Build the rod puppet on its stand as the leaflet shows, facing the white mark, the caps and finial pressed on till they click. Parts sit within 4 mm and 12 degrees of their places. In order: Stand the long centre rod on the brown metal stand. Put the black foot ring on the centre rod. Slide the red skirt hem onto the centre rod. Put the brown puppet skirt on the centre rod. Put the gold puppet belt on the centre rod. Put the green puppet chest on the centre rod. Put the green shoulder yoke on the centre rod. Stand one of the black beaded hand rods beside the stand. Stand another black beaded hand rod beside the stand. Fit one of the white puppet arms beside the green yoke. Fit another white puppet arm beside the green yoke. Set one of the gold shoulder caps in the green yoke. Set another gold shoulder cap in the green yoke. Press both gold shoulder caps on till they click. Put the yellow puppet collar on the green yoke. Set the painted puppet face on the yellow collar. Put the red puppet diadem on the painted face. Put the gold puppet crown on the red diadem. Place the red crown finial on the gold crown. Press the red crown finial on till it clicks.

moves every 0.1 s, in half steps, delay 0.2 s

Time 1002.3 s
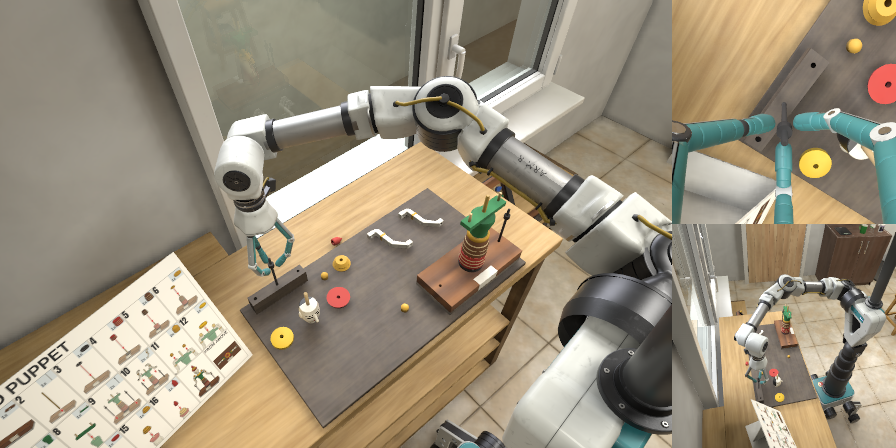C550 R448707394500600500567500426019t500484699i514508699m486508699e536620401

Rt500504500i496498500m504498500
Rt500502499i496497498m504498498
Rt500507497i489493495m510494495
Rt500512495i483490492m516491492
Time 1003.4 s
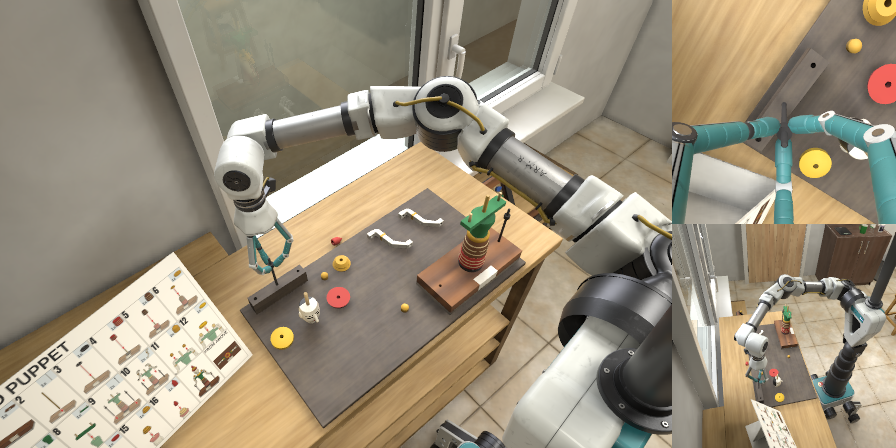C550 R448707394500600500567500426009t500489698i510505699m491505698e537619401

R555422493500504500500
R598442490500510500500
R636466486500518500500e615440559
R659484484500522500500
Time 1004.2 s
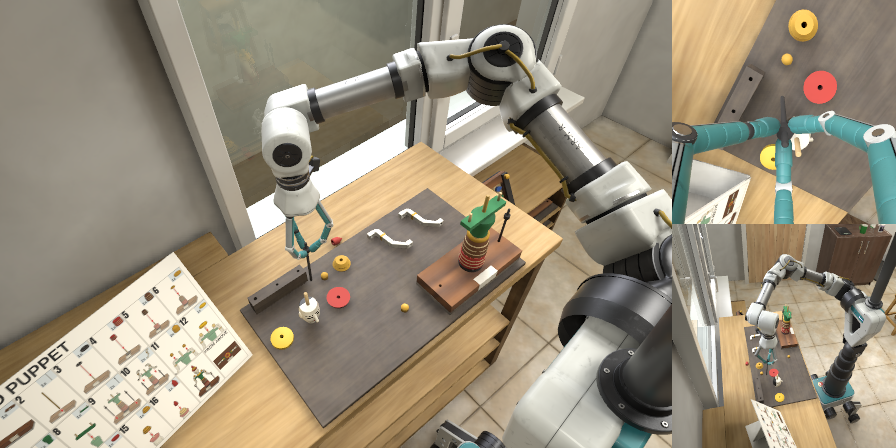C550 R477693392499600501558502418008t500490698i510505699m491505698e566603414

R667498483499526497500
R668498481499526497500
R664498481498526499500e650500515
R655498482498524499500e650504508
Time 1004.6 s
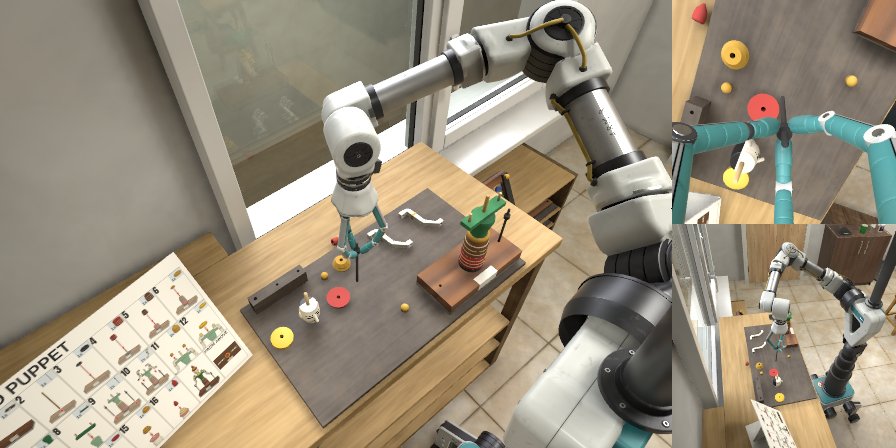C550 R504693390499600501545502411008t500490698i510505699m491505698e589600419

R641500485499522497500
R622502485499518497500
R597508487499512497500
R571512490
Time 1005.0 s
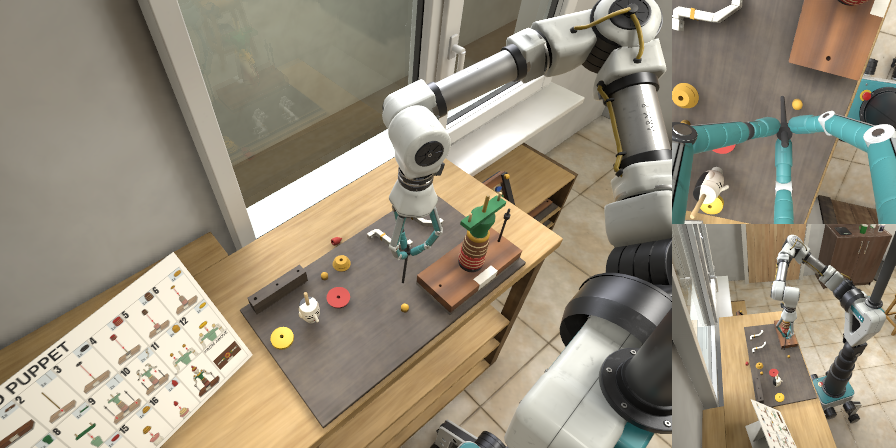C550 R528693388498600501533501406008t500490698i510505699m491505698e611601420

R549512491
hold
hold
hold
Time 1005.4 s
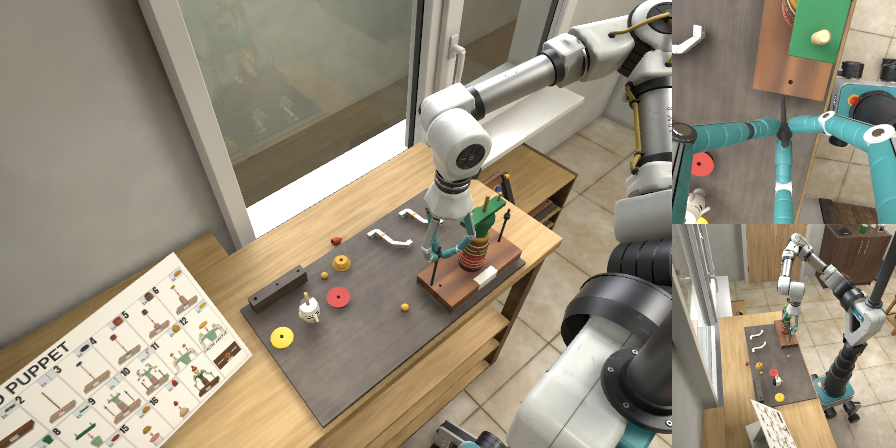C550 R540695386499600500530501404008t500490698i510505699m491505698e620604420

hold
R501498498
R503500502499500497500
R507500504
R508502505
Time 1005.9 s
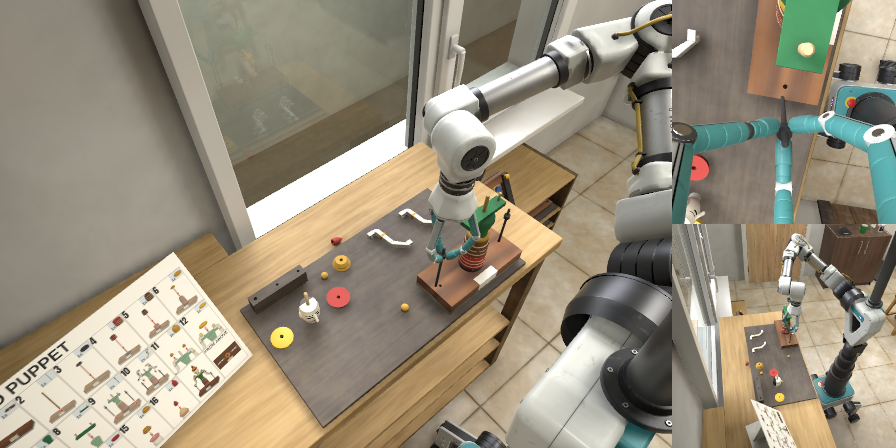C550 R541695386500600500530501404008t500490698i510505699m491505698e621604420

R509502508498502499500
R509502508497502498500i483491492m515492494
R509502508
R507504504
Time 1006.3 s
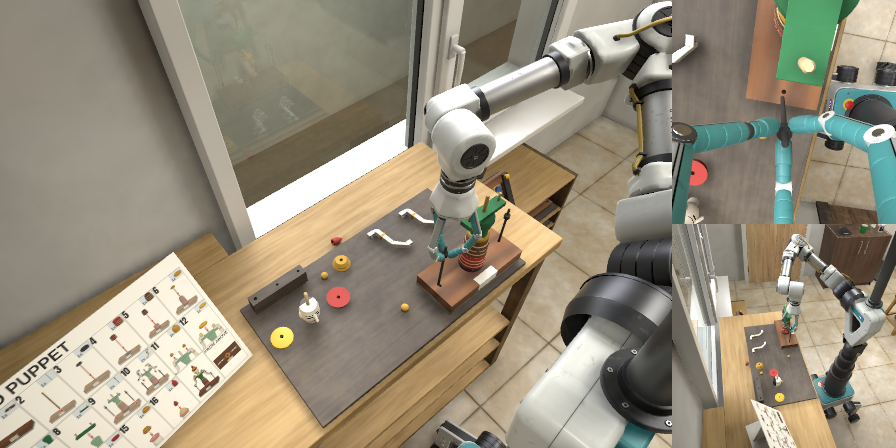C550 R542696388501600499529499404008t500490698i510505699m491505698e622606420

R504506501
R501508498
R499512497
R499514497
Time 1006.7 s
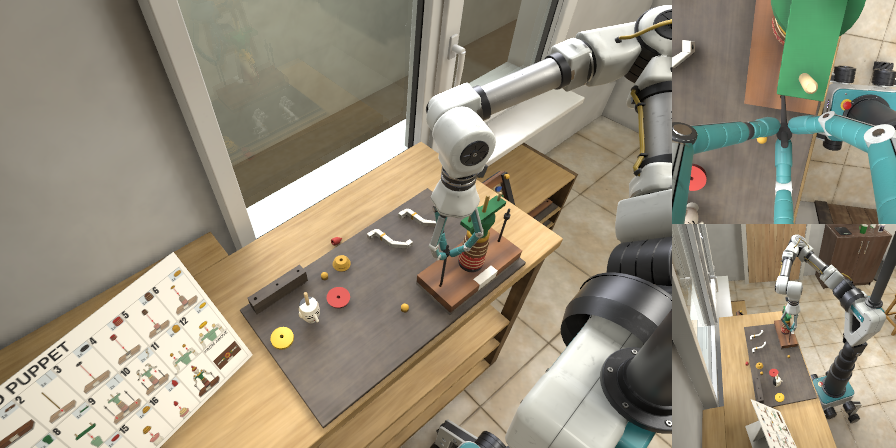C550 R543697389501600498529498404008t500490698i509506699m491505698e623607420

R501514496e504518505
R499498497e507506500
hold
hold
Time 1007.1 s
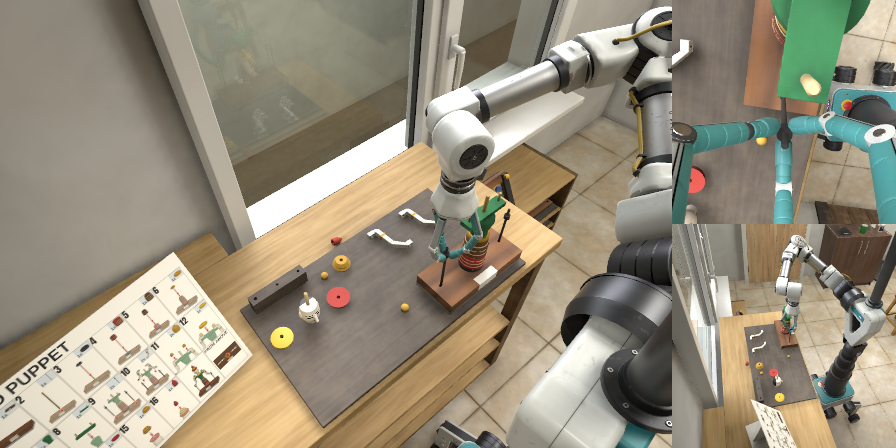C550 R543698389501600498529498404008t500490698i509506698m491505698e623608420

R499498497
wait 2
R497488493
R493480488
R488480482
